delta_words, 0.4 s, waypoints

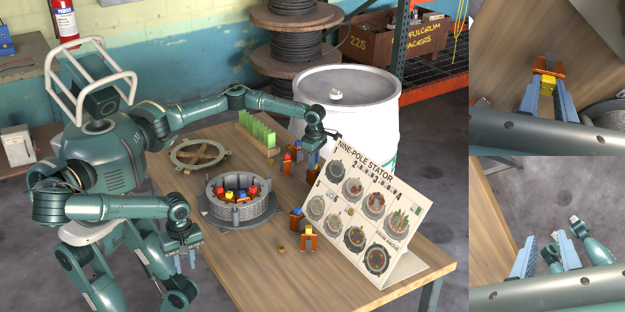R -188 997 1032, 1 100 0, -90 0 -43, 30. L 241 1029 1565, 1 100 1, -58 1 -81, 20. Base. Camera 1130, -3 53 85, 100 5 0

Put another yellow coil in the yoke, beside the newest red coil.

R left 1 tipaway 0 L left 100 up 112 near 39 ccw 22 close 20 B500500500
